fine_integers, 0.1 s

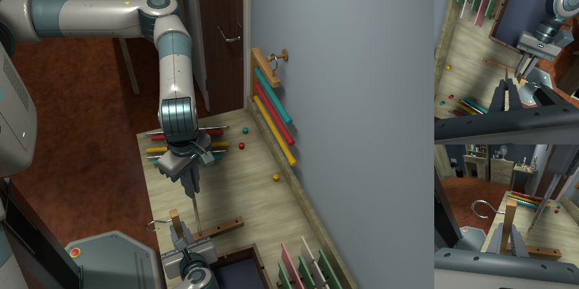R 410 -194 113, -9 89 -45, 99 10 0, 19. L 470 -183 260, 0 0 -100, -83 -56 0, 9. Base. Camera 428 -739 1029, 14 66 -74, 96 -27 -6
41010,-19351,11284,-14499,-16042,-8966,1929,46980,-18327,25984,27754,-14712,82,872,0,0,0

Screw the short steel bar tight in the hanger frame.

40975,-19352,11195,-14493,-16054,-8943,0,46985,-18246,25983,27757,-14714,60,2472,-9,-12,0
